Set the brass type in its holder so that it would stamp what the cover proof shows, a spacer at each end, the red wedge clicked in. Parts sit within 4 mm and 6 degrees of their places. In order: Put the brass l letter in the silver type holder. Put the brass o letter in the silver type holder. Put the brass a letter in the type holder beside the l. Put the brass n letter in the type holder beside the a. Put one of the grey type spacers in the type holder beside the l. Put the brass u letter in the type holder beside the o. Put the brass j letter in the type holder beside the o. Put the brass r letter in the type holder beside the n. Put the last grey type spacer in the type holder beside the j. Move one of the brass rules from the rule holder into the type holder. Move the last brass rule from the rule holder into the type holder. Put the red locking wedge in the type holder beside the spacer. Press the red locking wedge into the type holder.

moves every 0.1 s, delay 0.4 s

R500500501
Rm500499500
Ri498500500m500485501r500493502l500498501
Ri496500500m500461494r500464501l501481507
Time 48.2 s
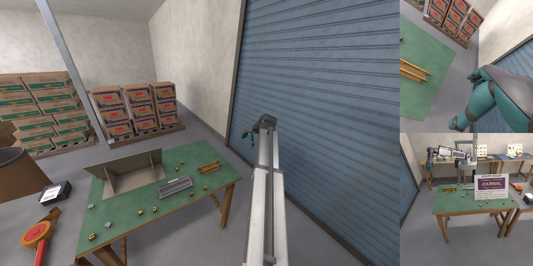C530 R579625436500600500472500596093t515490622i521603619m504605623r487605619l472601598e582582388

Ri495500500m501442477r501442485l504457503
Rm502449466r503439464l509440482
Rm502471471r504462462l509452467
Rr503484472
Rm501497493l503493484
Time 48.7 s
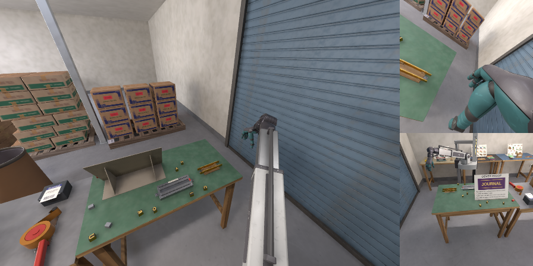C530 R579625436500600500472500596086t515490622i518603619m504578621r487583623l472590603e582582388

hold
Rr500499498l501499498 B500499501
Rr500500498 B500496503
B499492506
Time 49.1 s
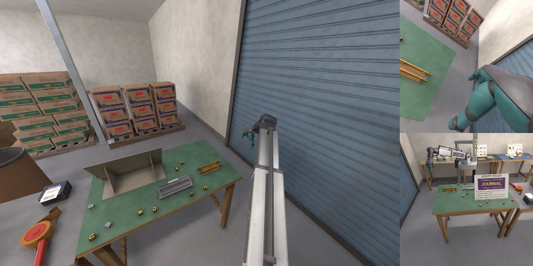C530 R579625436500600500472500596065t515490622i516603619m506537589r491532582l481534574e582582388

B499488510
B498484514
B498480517
B498476519
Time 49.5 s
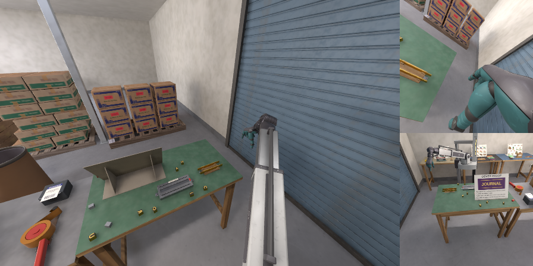C530 R580625437500600500472500596065t515490622i516603619m507536587r491531579l481532571e583582389

B498472522
B497468526
B497465529
B497461532
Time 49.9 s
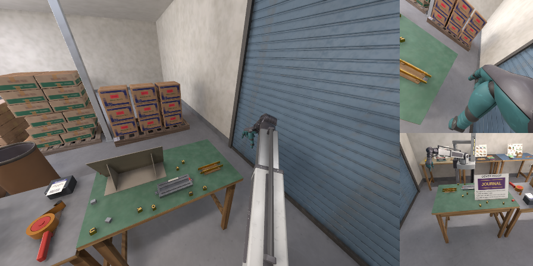C531 R579628437500600500473500596065t515490622i516603619m507536587r492532578l481532571e582585388

B497458535
B497455537
B497452539
B497448542
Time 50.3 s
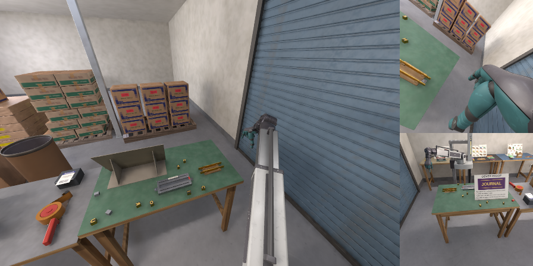C531 R580626436500600500472500596065t515490622i516603619m507536587r492532578l481532571e582583387

B496446544
B496444546
B497441548
B497439550
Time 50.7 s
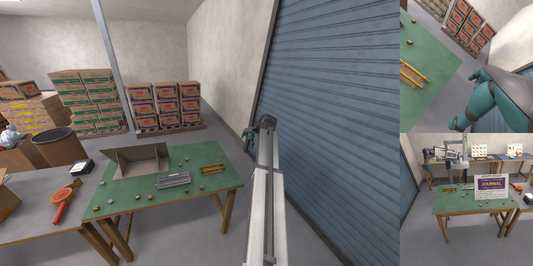C530 R579625440500600500473500596065t515490622i516603619m507536587r492532578l481532571e582582391

B496437552
B496436553
B496435554
B496433555
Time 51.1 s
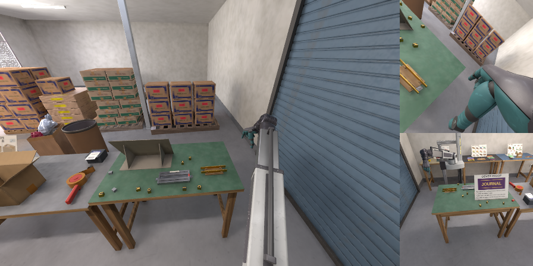C530 R579626442500600500472500596065t515490622i516603619m507536587r492532578l481532571e581583392

B496432555
R500501501 B496431556
B497431557
B497431557
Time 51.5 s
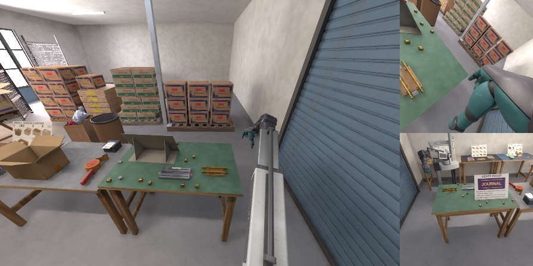C530 R575626437500600500470500595065t515490622i516603619m507536587r492532578l481532571e578583388

B496431556
B496431556
B496431556
B496432556
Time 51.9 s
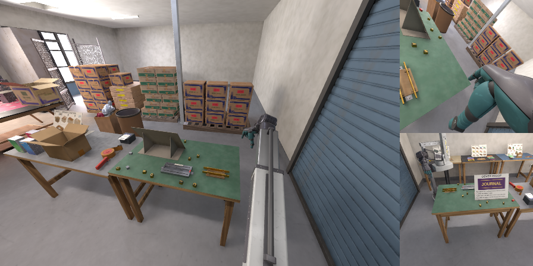C530 R580627438500600500472500596065t515490622i516603619m507536587r492532578l481532571e582584389

B497433555
B497434554
B496436552
B496438551
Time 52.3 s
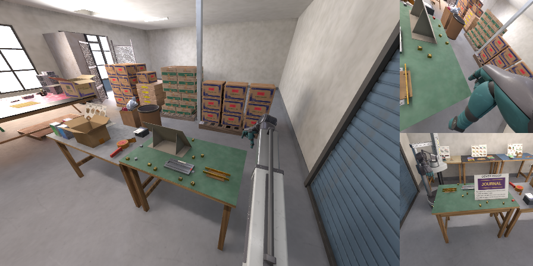C530 R580627437500600500472500596065t515490622i516603619m507536587r492532578l481532571e583584388

B496439550
B497441548
B497444546
B496447544
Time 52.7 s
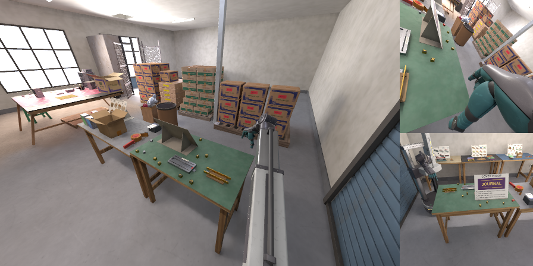C531 R578625438500600500472500596065t515490622i516603619m507536587r492532578l481532571e580582388

B496449542
B497452539
B497455537
B497458534
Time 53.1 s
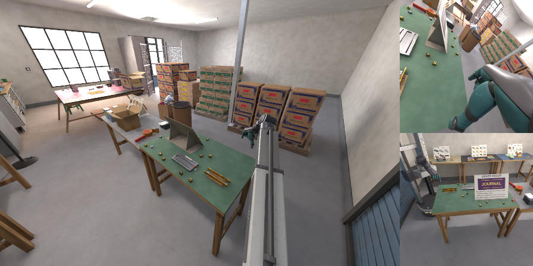C530 R577627438499600500471500596065t515490622i516603619m507536587r492532578l481532571e580584389

B497461531
B497465529
B498469526
B498473523
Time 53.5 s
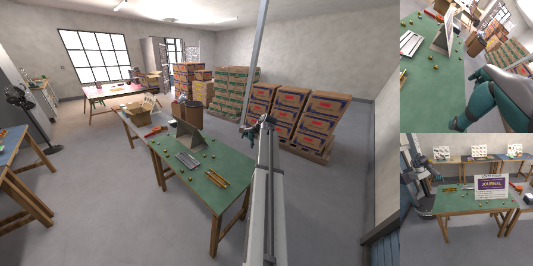C531 R584630436500600500472500596065t515490622i516603619m507536587r492532578l481532571e587587387

B498476519
B498480516
B499484513
B499488510
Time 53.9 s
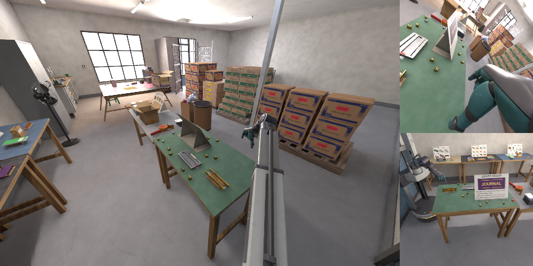C530 R583624437499600500472500596065t515490622i516603619m507536587r492532578l481532571e586581389

B499492507
hold
hold
hold
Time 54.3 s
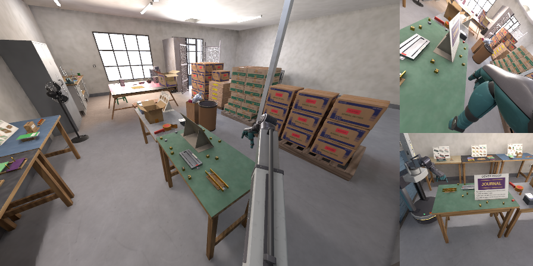C530 R577626438499600500473500596065t515490622i516603619m507536587r492532578l481532571e579583390

hold
hold
B500499500
B501496501
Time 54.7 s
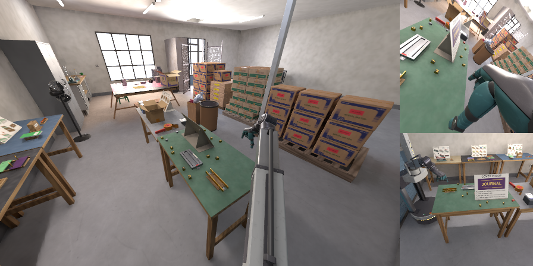C531 R578629431500600500473500596065t515490622i516603619m507536587r492532578l481532571e581586383

B502492501
B503486502
B504481503
B505476504
B506470504
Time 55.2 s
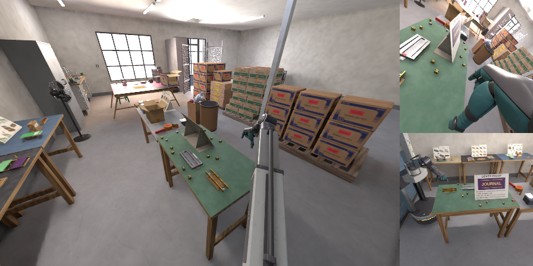C531 R578629432500600500473500596065t515490622i516603619m507536587r492532578l481532571e581586383

B507465505
B508460506
B509456507
B510452507
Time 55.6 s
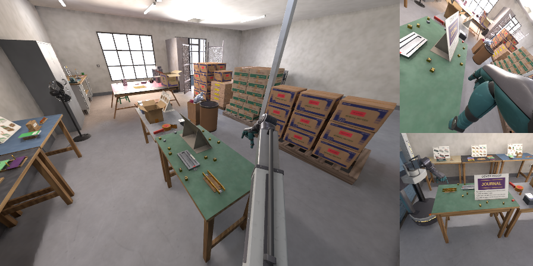C530 R581627438500600500473500596065t515490622i516603619m507536587r492532578l481532571e583584390

B511448508
B511444508
B512440509
B513438510
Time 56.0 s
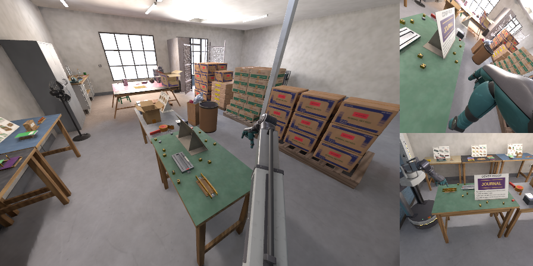C530 R582627437500600500473500596065t515490622i516603619m507536587r492532578l481532571e582584387

B513435510
B514433510
B515431510
B515430510
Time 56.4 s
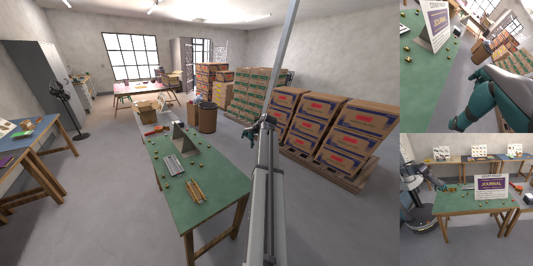C530 R583628440500600500473500596065t515490622i516603619m507536587r492532578l481532571e583585391

B514429511
B515428511
B515428511
B515428511
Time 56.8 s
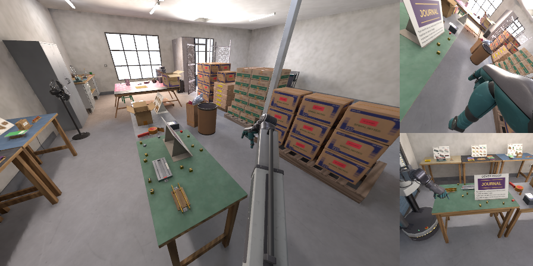C530 R583623439500600500473500596065t515490622i516603619m507536587r492532578l481532571e583580389

B515429510
B515430510
B514431510
B513433510
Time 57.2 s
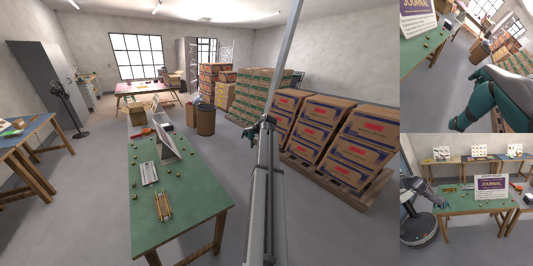C531 R583625437500600500473500596065t515490622i516603619m507536587r492532578l481532571e582582387

B513436510
B513439510
B512441509
B512445508
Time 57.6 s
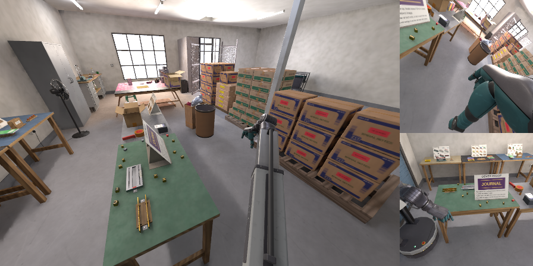C531 R580625440500600500473500596065t515490622i516603619m507536587r492532578l481532571e579582390

B511449507
B510452507
B509456507
B508461506
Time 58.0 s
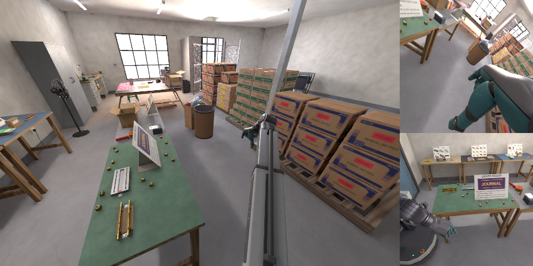C530 R587626440499600500475500597065t515490622i516603619m507536587r492532578l481532571e586583390

B507466505
B506471504
B505477504
B503482503
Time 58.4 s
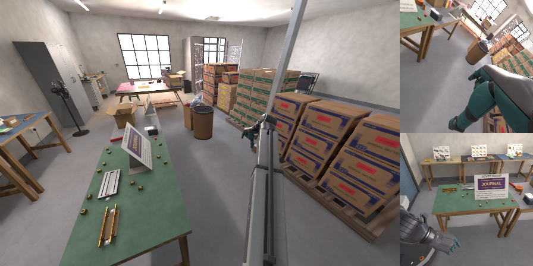C530 R581627439499600500473500596065t515490622i516603619m507536587r492532578l481532571e582584390

B502487502
B502492501
hold
hold
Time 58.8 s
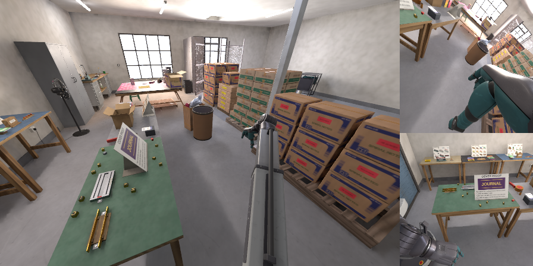C530 R579626437499600500474500597065t515490622i516603619m507536587r492532578l481532571e580583388

hold
hold
hold
B500499501
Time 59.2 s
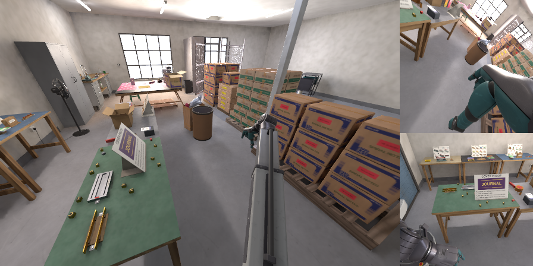C530 R579626438499600500473500596065t515490622i516603619m507536587r492532578l481532571e582583390

B502496505
B506491513
B509484522
B512478530
B516472537
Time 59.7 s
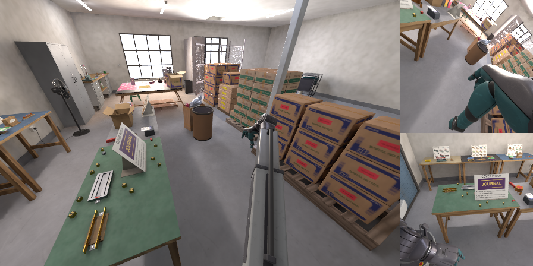C530 R579626438500600500473500596065t515490622i516603619m507536587r492532578l481532571e582583390

B520467545
B523463552
B526458559
B529454564
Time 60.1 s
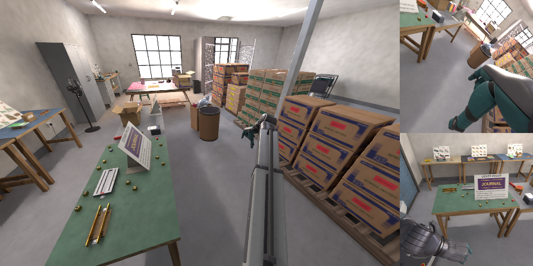C530 R576627438500600500471500596065t515490622i516603619m507536587r492532578l481532571e580584389

B531451569
B533448574
B534445577
B536443579
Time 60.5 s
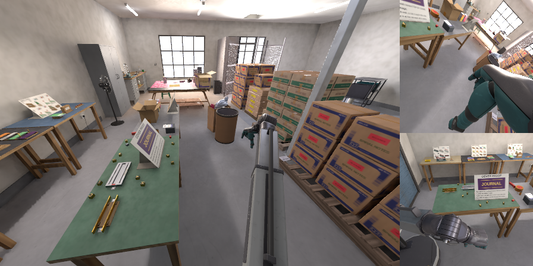C530 R577628441500600500471500596065t515490622i516603619m507536587r492532578l481532571e582585390

B537442581
B537442582
B537443581
B537443580
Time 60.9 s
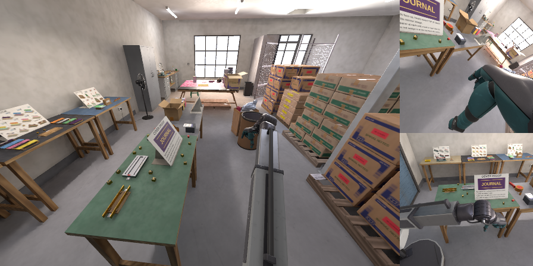C530 R576627440500600500471500596065t515490622i516603619m507536587r492532578l481532571e582584389

B536444579
B534446576
B532449572
B530452567
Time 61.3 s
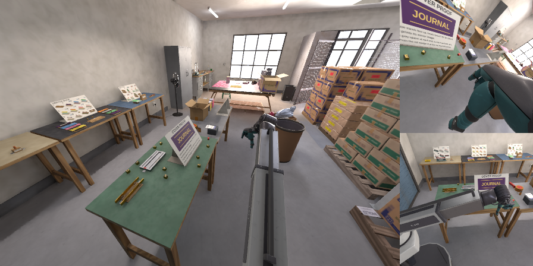C530 R577625444499600500470500595065t515490622i516603619m507536587r492532578l481532571e583582392

B528455562
B525459556
B522464550
B518470543
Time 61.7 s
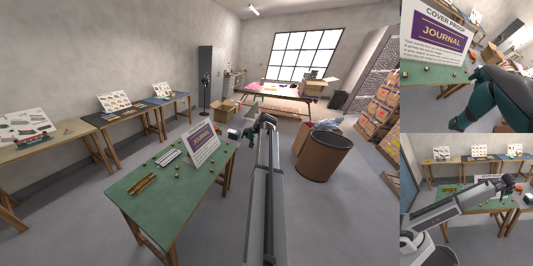C531 R576628441499600500471500596065t515490622i516603619m507536587r492532578l481532571e581585390

B515475535
B512480527
B508486519
B504492510
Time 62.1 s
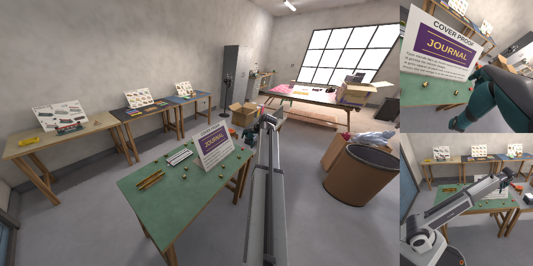C531 R576628434499600500472500596065t515490622i516603619m507536587r492532578l481532571e580584384

hold
hold
hold
hold
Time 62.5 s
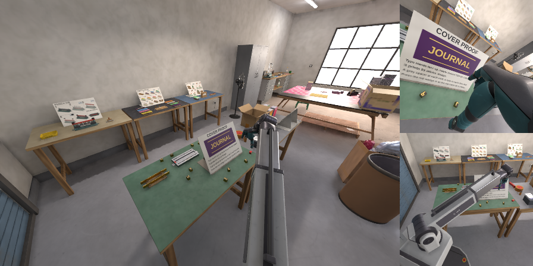C531 R578632435499600500473500596065t515490622i516603619m507536587r492532578l481532571e581588387

R503508505500507500500t500502500i500499500
R506518510500516500500t500505500i499496501
R509527515500524500500t500508500i499493502
R512535518500531500500t500510500i499491503
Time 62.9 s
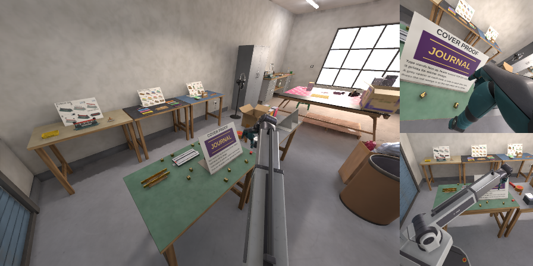C531 R579631435500600500474500596065t515490622i516603619m507536587r492532578l481532571e581588387

R513538519500535499500t500511500
R513539520500535499500t500511500i500493502
R513539521501535499500t500511500i500492501
R513539521501536499500t500509500i500490501
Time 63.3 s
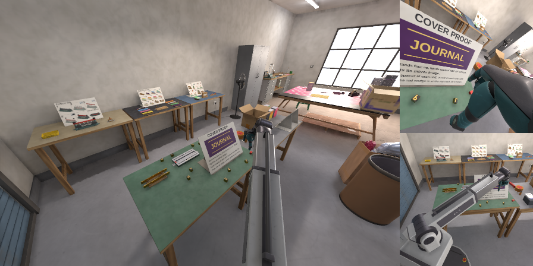C531 R582640440499600499501501600056t515496622i515598620m507536587r492532578l481532571e579594389

R514539521500536499500t500507500i500490501
R514540521500536499500t500505500i500490501
R513540521500535498500t500504500i500492500
R512538519500533498500t500504500i500497500
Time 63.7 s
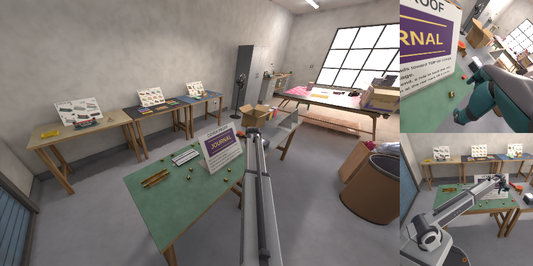C531 R588657448498600500551501586037t515510622i515588622m507536587r492532578l481532571e572608397

R509533514500524499500t500505500i500501500
R505527508500514499500t500500499i500499500
R502515504500507499500t500500499
R501505501t500501500i500499500
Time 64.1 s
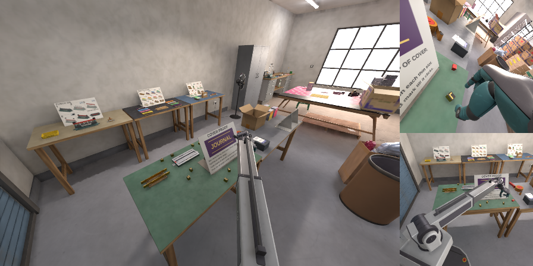C531 R594675457499600500588501548025t515516622i515576623m507536587r492532578l481532571e567623413

Rt500498500i500498500
Rt500504500i500493500m500499499r500499498l501500499
R500500501t500502500i500499500m499500500r500500499l501500500
hold
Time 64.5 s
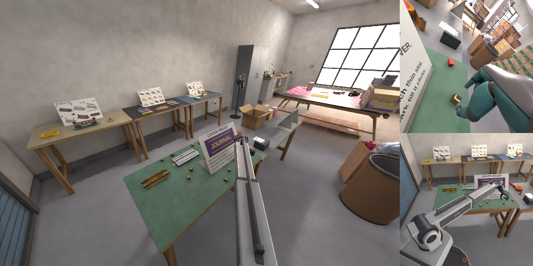C531 R596684460500600500595500530022t515518621i515575623m507536587r492532578l481532571e566633423

R499500501m500500501
R499500502
hold
hold
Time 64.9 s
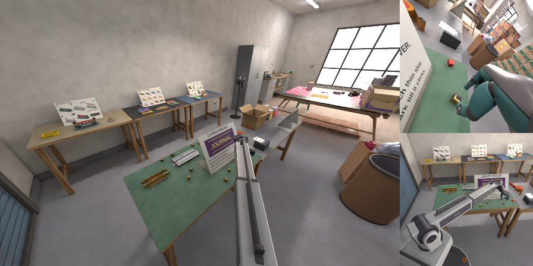C531 R597684460500600500595500530018t515521622i515572623m506536586r492531578l482532570e566633423

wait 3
R499503500
R498505500
R498506500
R499506500500501500500
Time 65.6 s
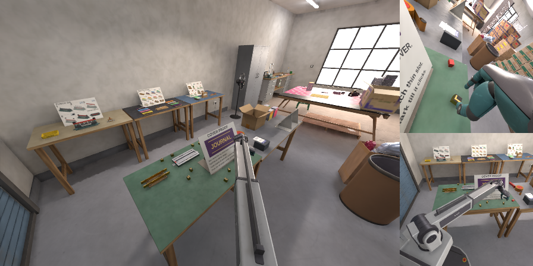C531 R596684460500600500595500530019t515521622i515574623m506536587r492532578l482532571e566633424

R499505500
R498505500
R498506500
R499506500
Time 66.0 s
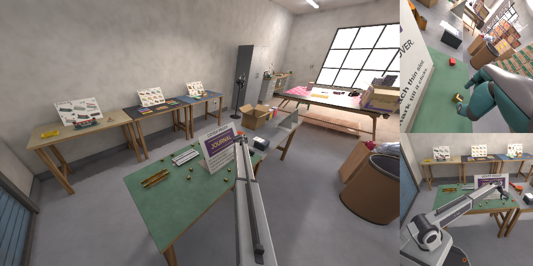C531 R596686460500600500595500530019t515521622i515574623m506536587r492532578l482532571e565635424

R500505500
R500505500
R500505500
R500506500
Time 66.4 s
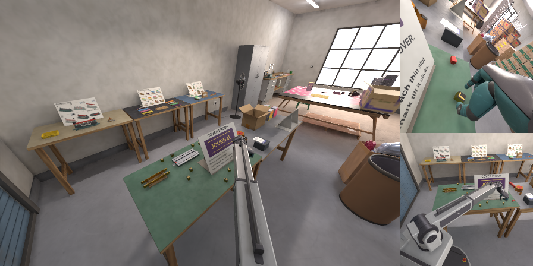C531 R595689460500600500596500529019t515521622i515574623m506536587r492532578l482532571e565637424

R500506500
R500505501
R500505501
R500506500
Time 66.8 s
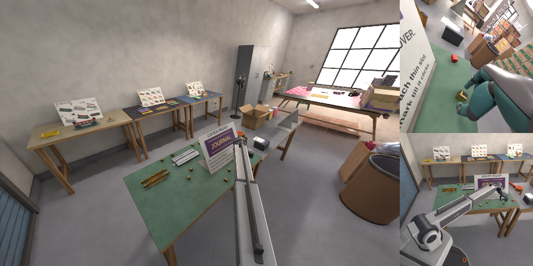C531 R595691460500600500596500529019t515521622i515574623m506536587r492532578l482532571e565639424

R500506500
R500506500
R500505500
R499505500
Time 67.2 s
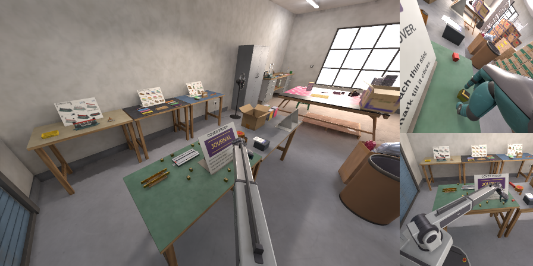C531 R595694460500600500596500529019t515521622i515574623m506536587r492532578l482532571e565641424

R499505500
R500505501
R500501501
R500497500
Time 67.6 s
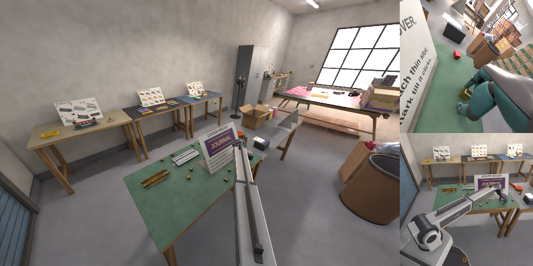C531 R595696460500600500596500529019t515521622i515574623m506536587r492532578l482532571e565643424

R500501500
hold
hold
hold
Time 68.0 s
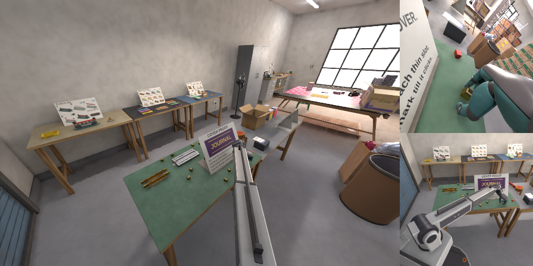C531 R595697460500600500596500529019t515521622i515574623m506536587r492532578l482532571e565645424

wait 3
R506500498499499500500t500500501
R512500495
R509500496500499501500
hold
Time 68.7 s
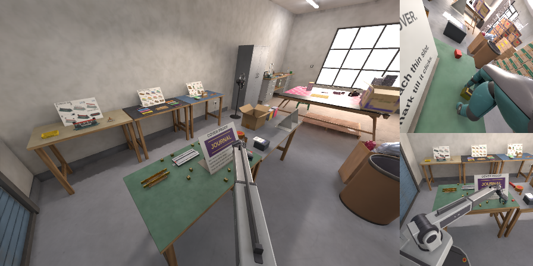C531 R595698460500600500596500529019t515521622i515574623m506536587r492532578l482532571e565645424

hold
hold
hold
R500501500t500500499
